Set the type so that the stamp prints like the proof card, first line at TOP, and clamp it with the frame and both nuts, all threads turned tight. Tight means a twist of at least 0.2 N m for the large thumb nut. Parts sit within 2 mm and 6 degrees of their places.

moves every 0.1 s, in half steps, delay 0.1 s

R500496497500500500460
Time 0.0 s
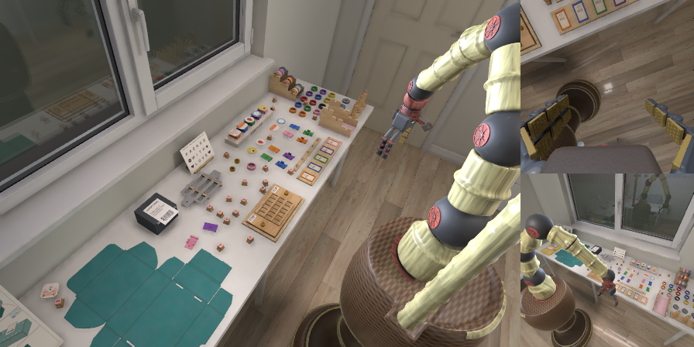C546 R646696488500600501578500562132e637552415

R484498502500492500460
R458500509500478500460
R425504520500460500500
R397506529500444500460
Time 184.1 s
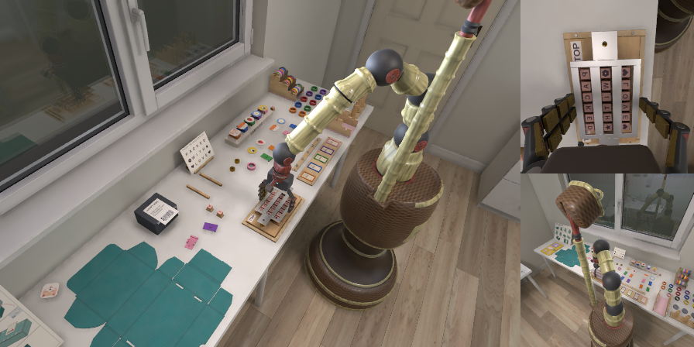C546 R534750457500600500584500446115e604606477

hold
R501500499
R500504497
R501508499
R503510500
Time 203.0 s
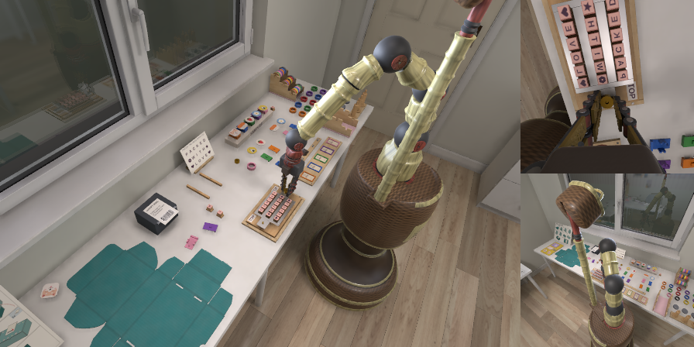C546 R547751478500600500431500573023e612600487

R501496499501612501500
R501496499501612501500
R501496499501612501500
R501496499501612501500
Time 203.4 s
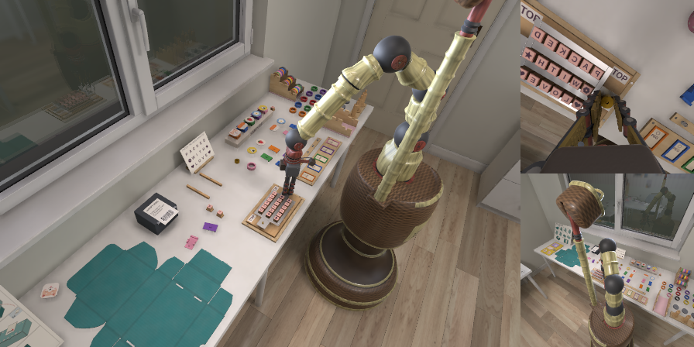C546 R547751478500600500504500600023e612600487

R501496499501612501500
R501496499501614501500
R501496499501614501500
R500496497500612500500
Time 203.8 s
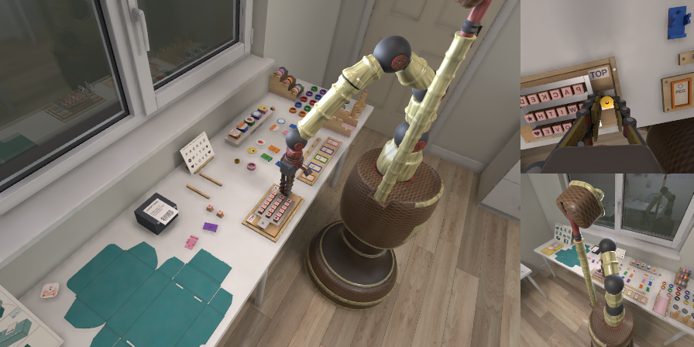C546 R547751478500600500581500558023e612600487

R500496497500612500500
R500496497501612501500
R500496497501612501500
R500496497501612501500
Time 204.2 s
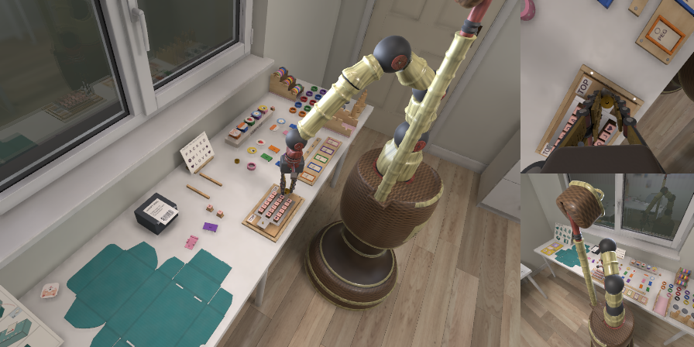C546 R547751478500600500600500493023e612600487

R500496497501614501500
R500496497501614501500
R500496497500606503500
R500496497500568503500
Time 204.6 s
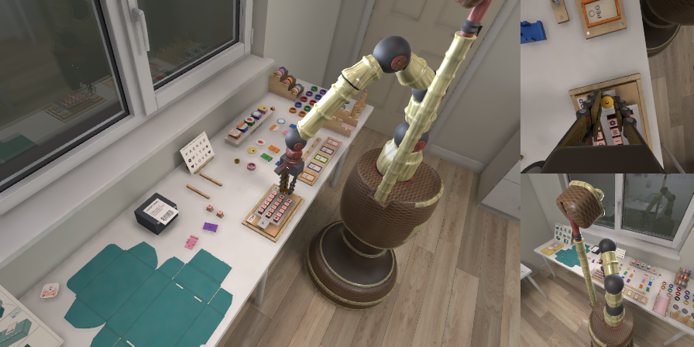C546 R547751478501600500564500423023e611600487

hold
hold
hold
R499496499499500501510
R499496499499500501506
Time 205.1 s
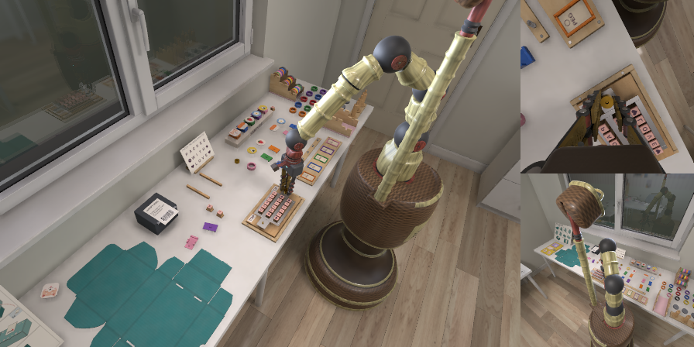C546 R547751478501600500547500412023e611600487

hold
R500496497501498501500
hold
hold
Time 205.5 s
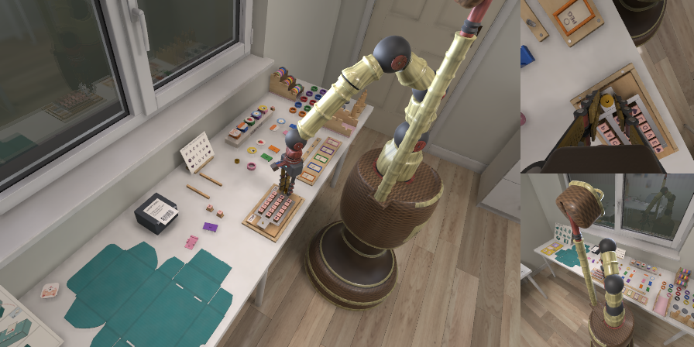C546 R547751478500600500547500412029e611600487

R503496503499476501500
R503496503499432501500
R503496500500400500500
R504498499500388500500
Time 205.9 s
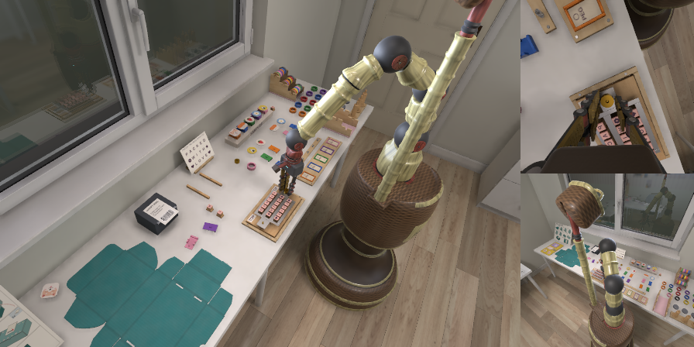C546 R547751478500600500571500430029e612600487

R501498499499386499500
R503496500499386499500
R501496501500388500500
R503496500500388500500
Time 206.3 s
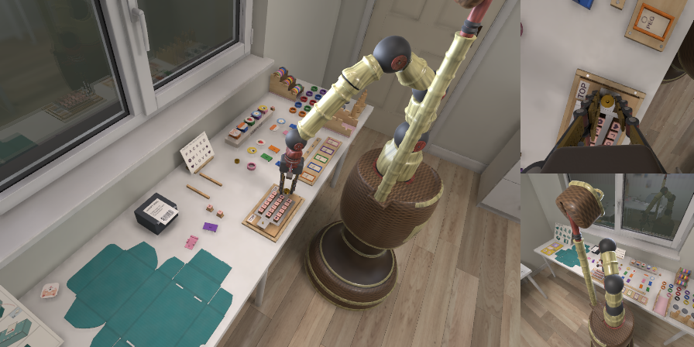C546 R547751478500600500600500493029e611600487

R503496500500386500500
R503496500499386499500
R503498500499386499500
R503498500500388500500
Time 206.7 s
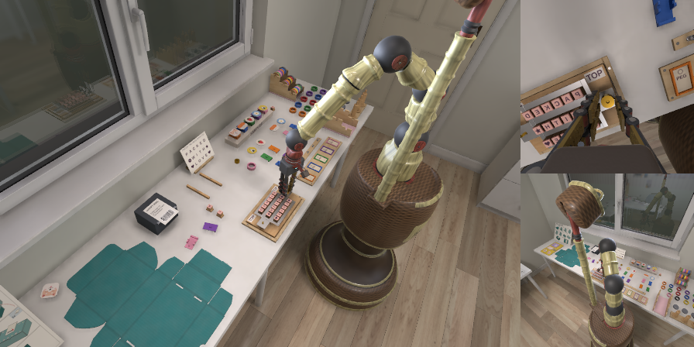C546 R547751478500600500574500567029e612600487

R501496499499388501500
R503496500499386501500
R501496501499386499500
R503498500500386500500
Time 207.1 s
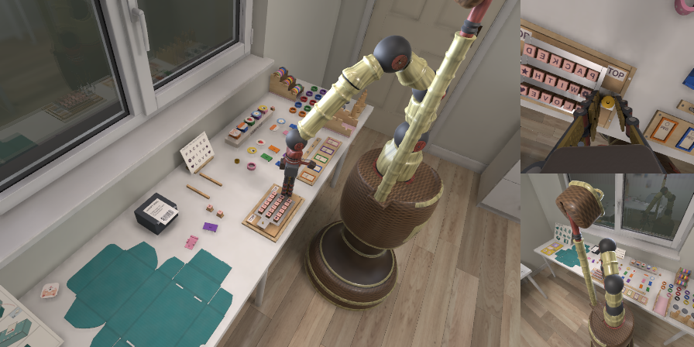C546 R547751478500600500504500600029e612600487

R501498499500388500500
R503496500500388500500
R503496500500386500500
R503496500500386500500
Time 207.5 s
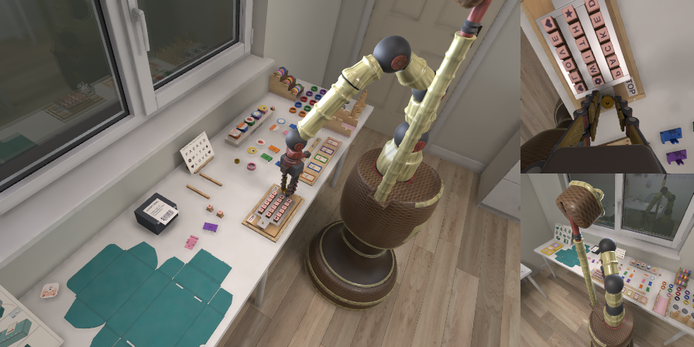C546 R547751478500600500431500572029e611600487

R503498500499386499500
R503496500499388499500
R503496500499388501500
R501496499499386501500
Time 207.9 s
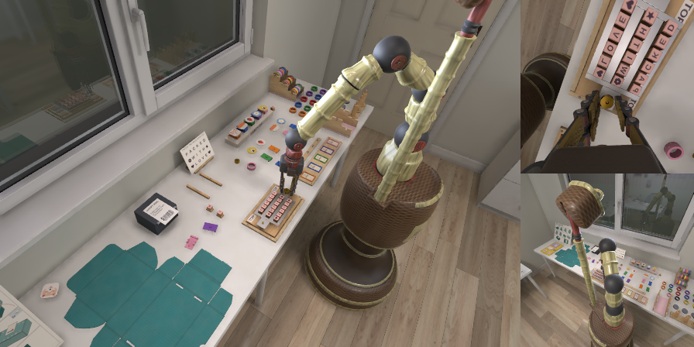C546 R547751478501600500400501500029e611600487

R503498500500386500500
R503498500500386500500
R503496500500412500500
R503496500500454500500
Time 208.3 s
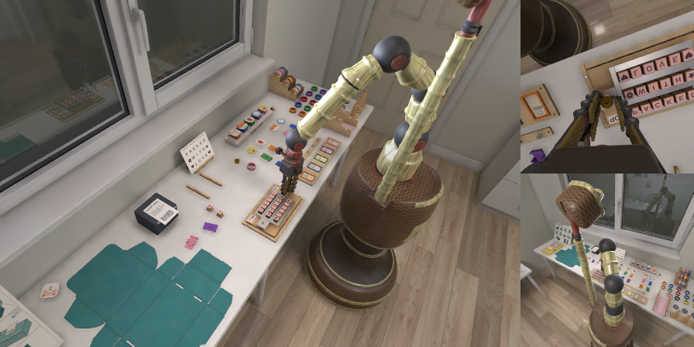C546 R547751478500600500431500428029e611600487

hold
hold
hold
R503496500500500500488
hold
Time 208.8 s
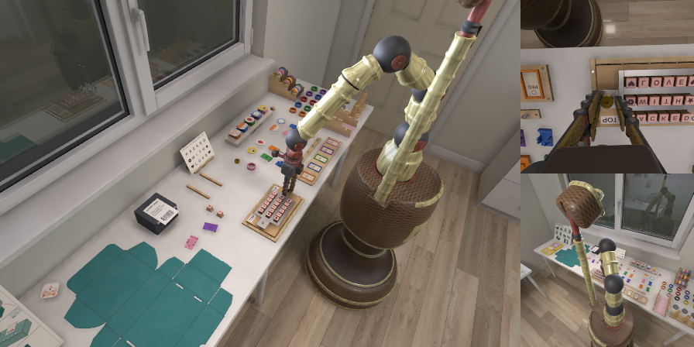C546 R547751478500600500447500415029e611600487

hold
hold
hold
hold
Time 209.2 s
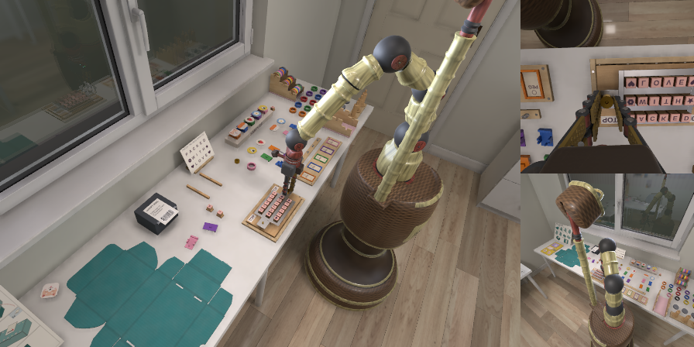C546 R547751478500600500447500415024e611600487

hold
R500496500500500500490
R500496500500524500500
R500496500500568500500
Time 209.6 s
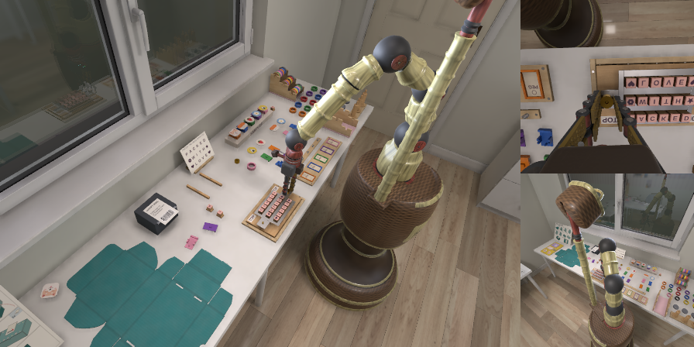C546 R547751478501600500446501416024e611600487

R503496500501600501500
R503496500501612501500
R503496500501612501500
R503496500501614501500
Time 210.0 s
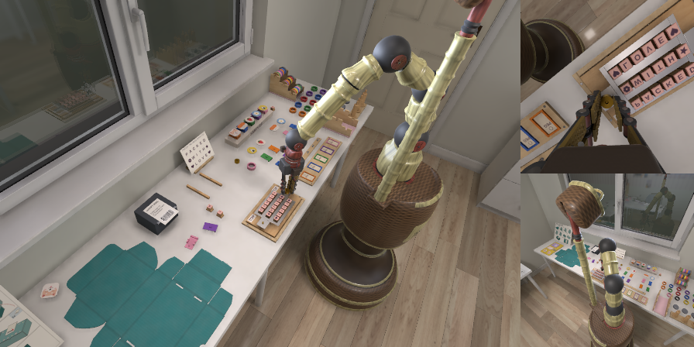C546 R547751478500600500402500479023e611600487

R503496500501614501500
R503496500500614500500
R503496500500612500500
R501496499501614501500
